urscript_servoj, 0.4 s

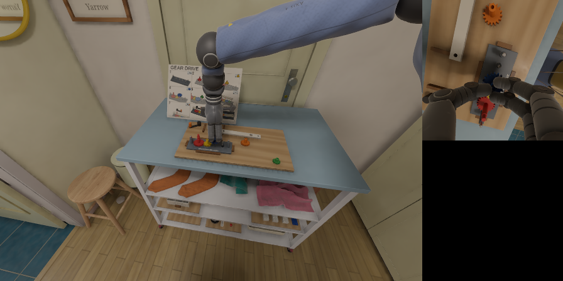R joints 118 10 -110 106 -69 21 -9, 669 104 71, 2 -2 -100, -97 -26 -1, 0, tips 0 -13 159, 15 10 159, -15 5 159. Torso joints 562. Base. Camera 139 13 525, 74 15 -66, 19 -98 0
servoj([2.0583, 0.1676, -1.9179, 1.8543, -1.2080, 0.3682, -0.1602])
rq_move(255)
set_thumb([0.000, -0.013, 0.159])
set_index([0.015, 0.010, 0.159])
set_middle([-0.015, 0.005, 0.159])
set_torso([0.562])
set_base([0.000, 0.000, 0.0000])

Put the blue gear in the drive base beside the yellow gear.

servoj([2.0454, 0.1667, -1.9233, 1.8570, -1.2032, 0.3531, -0.1579])
rq_move(254)
set_thumb([0.000, -0.010, 0.158])
set_index([0.015, 0.007, 0.157])
set_base([0.000, 0.000, -0.0002])
